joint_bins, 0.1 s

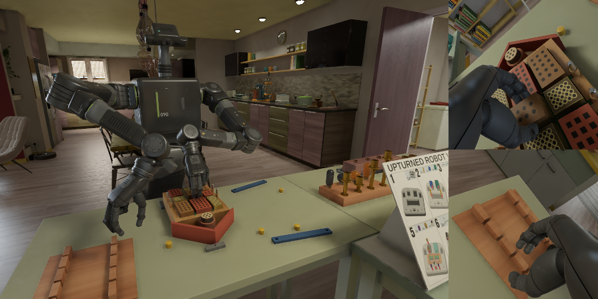R joints 98 30 -124 85 -109 86 -45, 527 -282 102, -1 0 -100, 24 -97 0, 35, tips 15 22 124, 24 72 125, 7 72 125, -10 40 66, -21 39 60. L joints 51 15 -80 115 17 -99 79, 374 -34 79, 1 1 -100, -99 10 -1, 35, tips 15 -20 124, 24 -70 125, 6 -70 125, -10 -42 56, -22 -42 51. Torso joints 357. Base. Camera 1147 -336 462, -84 47 -26, 49 87 -1

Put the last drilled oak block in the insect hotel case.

128 128 128 128 128 128 128 94 128 128 128 128 128 128 128 128 128 128 128 128 128 128 128 128 128 128 128 128 128 128 92 128 131 128 128 126 128 128 126 128 128 129 128 128 128 128 128 128 128 128
